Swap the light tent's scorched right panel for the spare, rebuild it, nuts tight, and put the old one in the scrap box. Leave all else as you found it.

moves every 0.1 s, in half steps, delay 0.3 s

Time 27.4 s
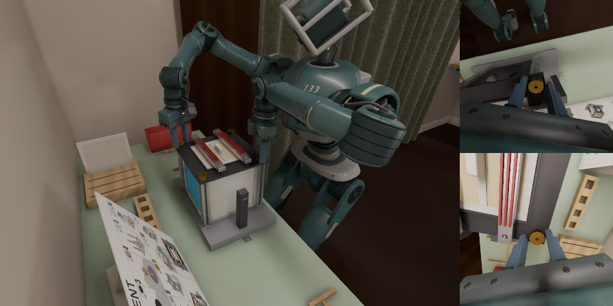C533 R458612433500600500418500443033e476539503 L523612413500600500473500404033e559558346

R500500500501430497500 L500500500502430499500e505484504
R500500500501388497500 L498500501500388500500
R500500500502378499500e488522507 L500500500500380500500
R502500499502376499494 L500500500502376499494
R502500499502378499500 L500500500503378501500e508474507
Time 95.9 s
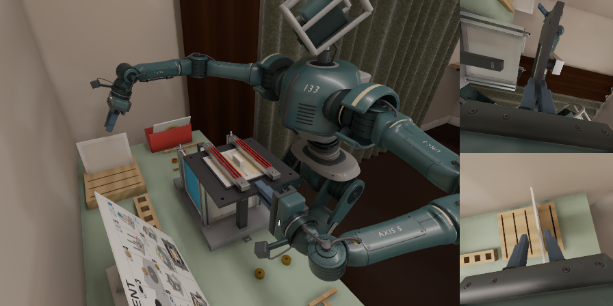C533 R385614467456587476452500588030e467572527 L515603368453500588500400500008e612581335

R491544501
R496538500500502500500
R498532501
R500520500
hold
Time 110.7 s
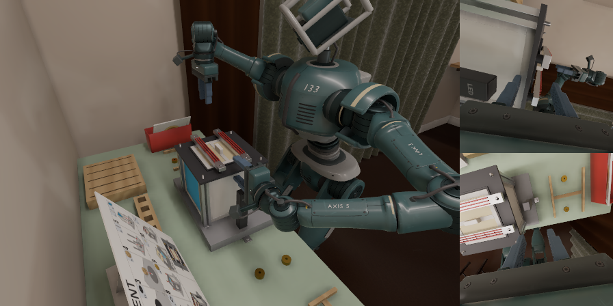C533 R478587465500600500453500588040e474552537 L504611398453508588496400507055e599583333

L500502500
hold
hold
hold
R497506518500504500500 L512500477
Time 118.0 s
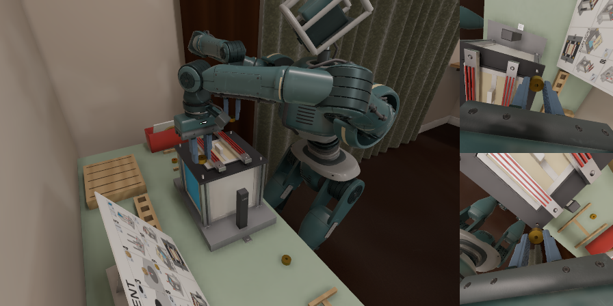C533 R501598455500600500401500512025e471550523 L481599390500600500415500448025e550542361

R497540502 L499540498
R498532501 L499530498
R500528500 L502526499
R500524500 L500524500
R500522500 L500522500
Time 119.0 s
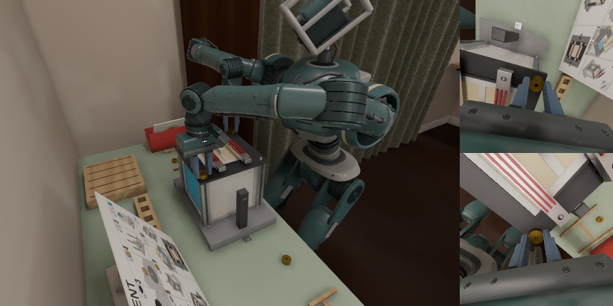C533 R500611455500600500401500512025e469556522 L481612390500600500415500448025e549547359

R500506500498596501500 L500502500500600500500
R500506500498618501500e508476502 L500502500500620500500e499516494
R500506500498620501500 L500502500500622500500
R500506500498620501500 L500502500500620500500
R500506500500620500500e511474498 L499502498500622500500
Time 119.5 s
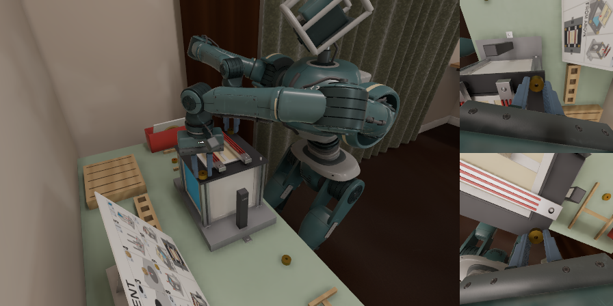C533 R501611455500600500429500570025e470553523 L481612390500600500401500513025e548549357

R499506498500620500500 L499502498500620500500
R499506498498620501500 L499502498498620501500
R499504498498618501500e513474499 L499502498498620501500
R499504498498620501500 L499502498500622500500
R497504499499620503500 L499502498500618500500
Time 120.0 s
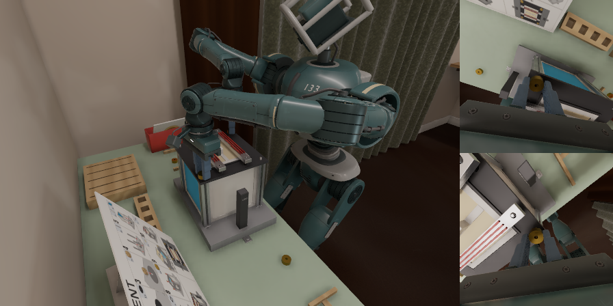C533 R501611454500600500519500598025e473547523 L481612390500600500457500590025e548554355

R497504499499620503500e515470498 L499502498498620501500e499508498
R498504501498620501500 L499502498498620501500
R498504501499622503500e519466501 L499502498498622501500
R497504502499620503500 L499502498498620501500
R497504502499620503500 L499500498498620501500
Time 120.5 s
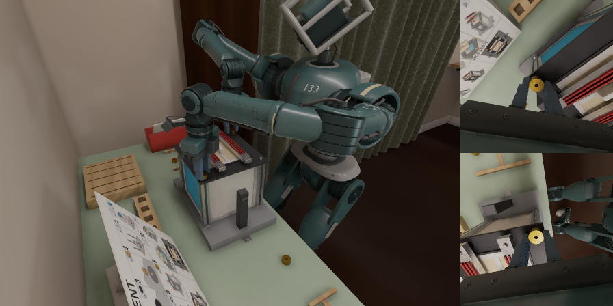C533 R501611454500600500596500529025e477539523 L481612390500600500562500578025e547558354

R497504502499620503500e525466495 L497500499498620501500
R497504502499622503500 L497500499498622501500
R498504504499620503500 L497500499498620501500
R498504504499620503500e532460491 L498500501498620501500
R500504504501620502500 L498500501498622501500
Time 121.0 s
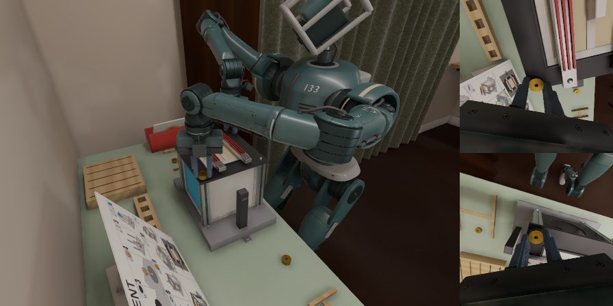C533 R500611454501600500569499428025e482531522 L481612390501600500598499480025e547562354

R500504504501620502500 L498500501500622500500
R499504503501620502500e523478491 L498500501500620500500e500504500
R499502503501612502500e505496497 L498500501498610501500
R499502503499572503500 L498500501498572501500
R498502501500528500500e496504500 L498500501500528500500
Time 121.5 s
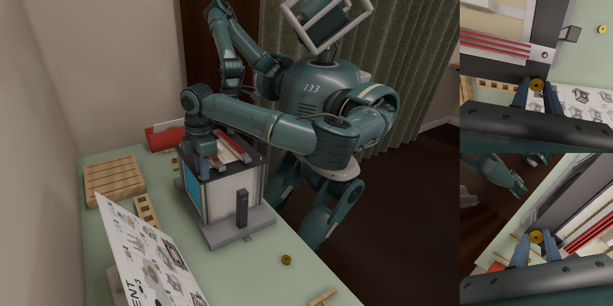C533 R500611454500600500459500409025e490522521 L481612390500600500516500401025e546564354

R500502500
hold
R500504500500496500510 L500500500500496500510
R500504500500476500508 L500500500501478502508
R500502500500450500500 L500500500501454502500
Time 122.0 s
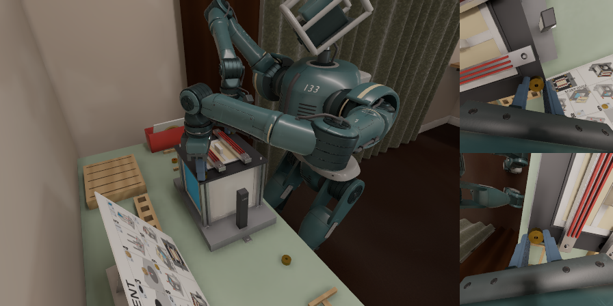C533 R500611455500600500440500420025e489523521 L481612390501600500494500400025e546565354

R500500500502420499500 L500500500500424500500
R502500499502396499500 L500500500500400500500
R500500500502384499500 L500502500502388499500
R500500500501384497500e475532508 L500502500502388499500
R500500500501382497500 L500500500500388500500
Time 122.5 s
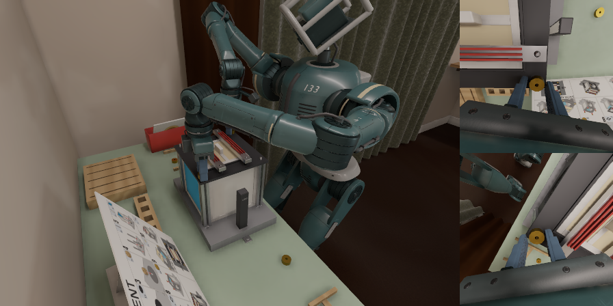C533 R500611455500600501492501400033e484528522 L481612390500600500545500411033e546564354

R500500500500382500500 L498498501500388500500e502484503
R500500500500382500500 L500500500502386499500
R502500499502384499500e484526500 L500500500500388500500
R501500497502382499500 L500500500500388500500
R500500500502382499500 L500500500501386502500
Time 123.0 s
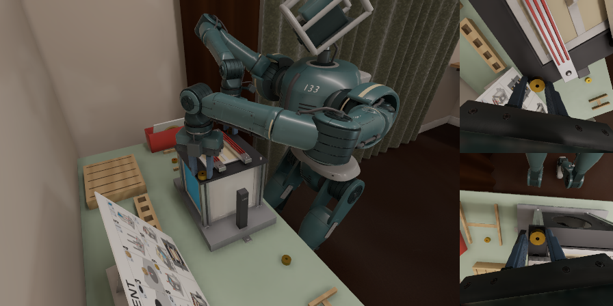C533 R500611455500600500584500446033e478538524 L481612390500600500600500493033e546561354

R500500500502382499500e484526500 L500500500501386502500
R500500500502382499500 L500500500502388499500
R502500499502382499500 L500500500502388499500
R500500500502384499500e490524499 L500500500500388500500e503482505
R499500498502384499500 L500500500500388500500
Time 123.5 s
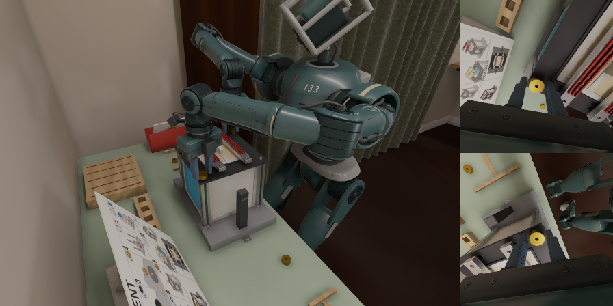C533 R500611455499600500587500549033e474545523 L481612390500600500557500582033e547558354

R500500500502382499500e492522498 L501498502500388500500
R502500499502382499500 L500500500500386500500
R500500500502382499500e492520498 L500500500502388499500
R500500500502382499500 L500500500502386499500
R500500500502384499500 L500500500500388500500
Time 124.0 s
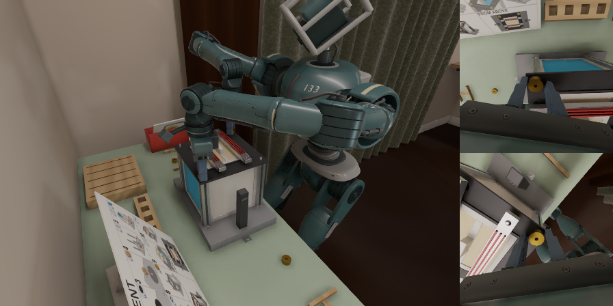C533 R500611455500600500499500600033e471551523 L481612390500600500458500591033e548554356

R502500499502384499500e493520495 L500500500500388500500e502478508
R500500500502388499500 L500500500500388500500
R499500498502406499500 L500500500500388500500
R500502500502432499500 L501500502502392499500
R500500500500464500500 L500500500502412499500
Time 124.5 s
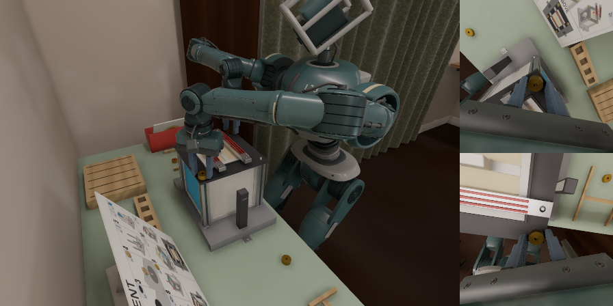C533 R500611455500600500408500539033e469557522 L481612390500600500400500499033e548550357

R500500500500496500487e503494501 L500500500500444500487
R500500500500548500500e505484501 L500500500500514500500
R500500500498594501500 L500500500500582500500
R500500500498616501500 L499500498500614500500
R500500500498622501500e508476502 L499500498498620501500
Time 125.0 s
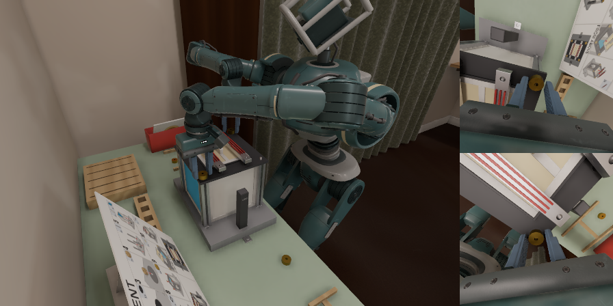C533 R500611455500600500408500540026e469558522 L481612390500600500407500464026e548548358

R500500500498622501494 L499500498499620503494
R500500500498622501500e510474501 L499500498499622503500e500512493
R500500500498620501500 L499500498498620501500
R500500500498622501500e511474503 L500500500498622501500
R500500500498620501500 L500500500500622500500
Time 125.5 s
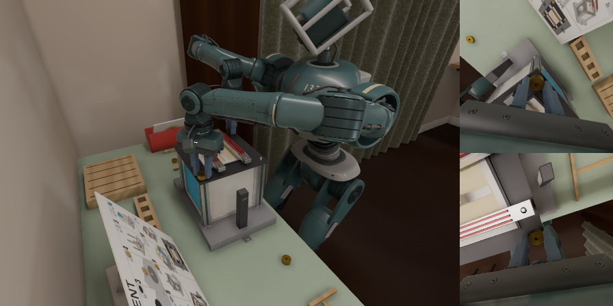C533 R500611455500600500495500600026e471552523 L481612390500600500426500568025e548552356

R500500500498622501500e513474502 L500500500500622500500
R500502500498622501500 L498500501500622500500
R500502500498622504500 L498500501498622501500
R500502500498622504500e516470500 L498500501498624501500
R498502501498620501500 L500500500500620500500
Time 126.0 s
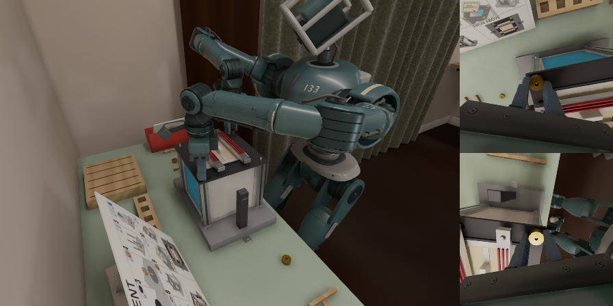C533 R500611455501600501581499558026e473545523 L481612390501600500517500599025e547557355

R498502501498620501500 L500500500500620500500e501506497
R500502500499622503500 L500500500498622501500
R500502500499622503500e522464494 L500500500498620501500
R498502501499622503500 L500500500498622501500
R498502501499622503500 L498500501500622500500
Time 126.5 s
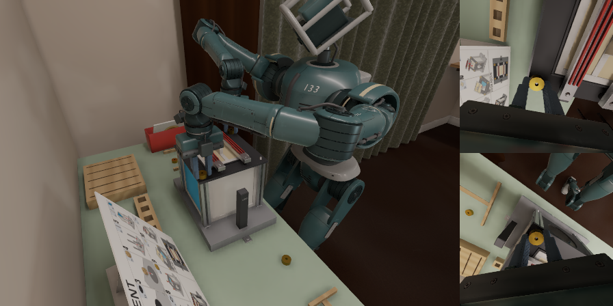C533 R501611454500600500582500443026e477538523 L481612390500600500599500517025e547560354

R500502500499620503500e525464492 L498500501500620500500
R500502500499622503500 L498500501500622500500
R499502503498620501500 L500500500500622500500
R499502503498622501500e534462491 L500500500498622501500
R499502503500614500500 L500500500498614501500
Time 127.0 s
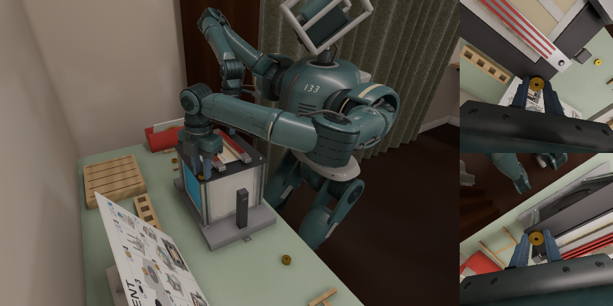C533 R500611454500600500484500401026e484529522 L481612390501600500558500419025e546564354

R500502500501572502500 L500500500500572500500
L500500500500528500500
R498502501500504500500
hold
hold
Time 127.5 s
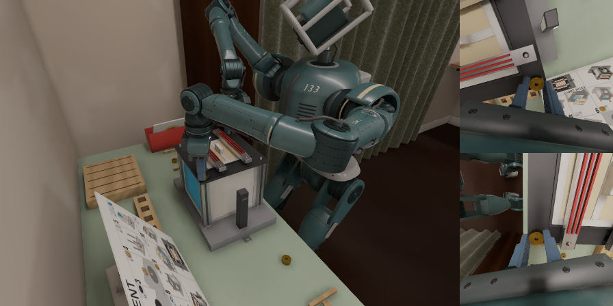C533 R500611454500600501427500431026e490522520 L481612390500600500496500400025e546566353

R500502500500474500510 L500500500500476500510e503488501
R500502500500444500507 L500500500500446500508
R500500500500414500500 L500500500500416500500
R500498500502392499500 L500500500500392500500
R502500499502380499500e471534505 L500500500500380500500
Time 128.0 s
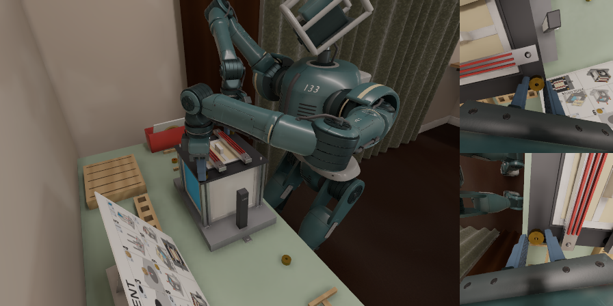C533 R500612455500600500447500415033e488524521 L481612390500600500522500403033e546564354

R499500498502380499500 L500500500502380499500
R500500500502378499500 L500500500503380501500
R500500500501378497500e477532504 L500500500501380502500
R500500500501378497500 L500500500500378500500
R500498500502378499500 L500498500502378499500
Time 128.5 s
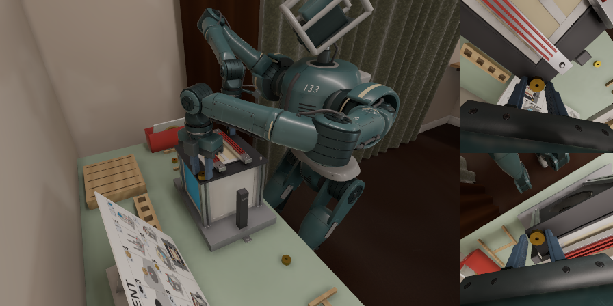C533 R500611455500600501542501409033e481533522 L481612390500600500593500464033e547562354

R500500500502380499500 L500500500502378499500e502484503
R499500498502378499500e485528502 L500500500500378500500
R499500498502380499500 L500500500500380500500
R502500499501380497500e487526501 L500500500500380500500
R502500499501380497500 L500500500500380500500
